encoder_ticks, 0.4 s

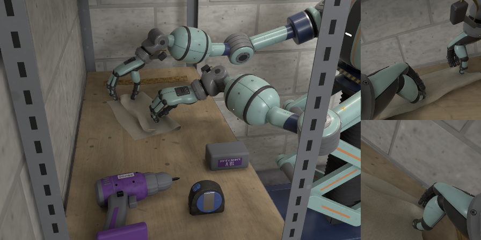R joints 67 5 -27 47 23 -64 10, 802 -137 21, 11 5 -99, 99 12 12, 42, tips 15 18 124, 21 75 125, 4 75 125, -13 75 122. L joints 63 19 -69 89 8 -66 90, 702 4 17, 44 -30 -85, -89 -26 -37, 3, tips 15 -38 124, 21 -57 125, 4 -57 125, -12 -58 121. Torso joints 121. Camera 803 1014 534, -15 -87 -47, -99 16 0
2812,2109,1736,2577,2311,1319,2166,42,15,18,124,21,75,125,4,75,125,-13,75,122,2766,2265,1263,3059,2144,1292,3074,3,15,-38,124,21,-57,125,4,-57,125,-12,-58,121,121

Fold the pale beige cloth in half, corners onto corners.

2814,2105,1737,2563,2311,1339,2163,29,15,24,124,21,67,125,4,67,125,-13,67,122,2765,2264,1261,3056,2144,1293,3074,9,14,-32,125,21,-57,125,4,-57,125,-13,-58,121,121
